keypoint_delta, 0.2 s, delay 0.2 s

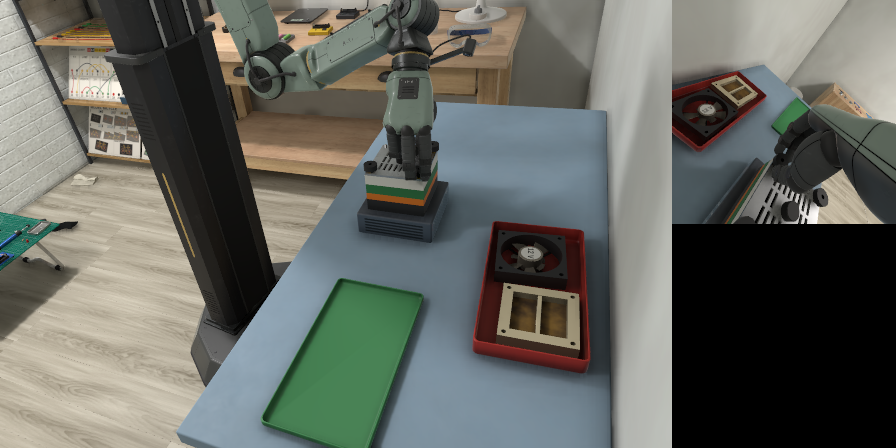R 94 473 782, 0 100 0, -24 0 -97, 15, tips 19 39 148, 31 74 150, 8 72 149, -13 52 67. Camera 623, -7 60 80, 99 12 0

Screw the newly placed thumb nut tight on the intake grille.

R500500499480499504522499497t500498500i501500500m500501500r500500500
